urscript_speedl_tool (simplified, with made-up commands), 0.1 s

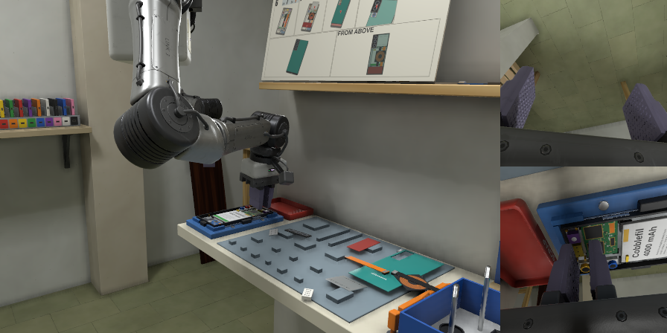R 26 275 911, -8 99 11, -80 0 -60, 14. L -138 265 1355, 0 100 0, -11 0 99, 94. Base. Camera 314, 0 21 98, 100 -1 0

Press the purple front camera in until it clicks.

right: speedl(in_tool([0.004, 0.004, 0.042, -0.03, -0.03, -0.04]), a=5)
right: rq_move(254)
left: speedl(in_tool([0.000, 0.000, 0.000, 0.00, 0.00, 0.00]), a=5)
left: rq_move(0)
set_base([0.000, 0.000, 0.00])
